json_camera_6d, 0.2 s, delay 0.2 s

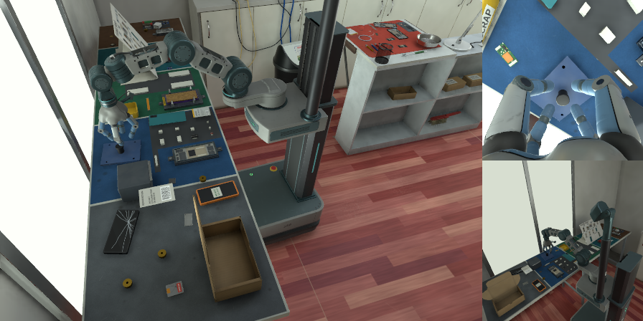R -476 -99 1301, 1 69 72, 19 71 -68, 51, tips 0 -34 158, 35 0 158, 0 36 158, -35 0 158. Base. Camera 933, 0 -70 -71
{"arm": {"position": [-0.476, -0.099, 1.301], "rotation": [0.983, -0.142, 0.119, 0.185, 0.706, -0.684], "gripper": 0.051, "thumb": [0.000, -0.034, 0.158], "index": [0.035, 0.000, 0.158], "middle": [0.000, 0.036, 0.158], "ring": [-0.035, 0.000, 0.158]}, "base": [0.000, 0.000, 0.000]}

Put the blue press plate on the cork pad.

{"arm": {"position": [-0.489, -0.081, 1.287], "rotation": [0.984, -0.131, 0.124, 0.180, 0.699, -0.692], "gripper": 0.046, "thumb": [0.000, -0.032, 0.158], "index": [0.032, 0.000, 0.158], "middle": [0.000, 0.033, 0.158], "ring": [-0.032, 0.000, 0.157]}, "base": [0.000, 0.000, 0.000]}
